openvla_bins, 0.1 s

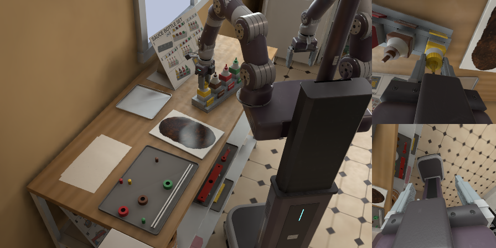R 511 -274 1624, 0 73 68, 99 -8 9, 94. L 87 -192 1733, -1 73 68, -59 54 -59, 37. Base. Camera 1165, 0 -73 -68

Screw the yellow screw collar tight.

128 128 128 128 128 128 255 128 128 128 129 129 129 141 128 128 128
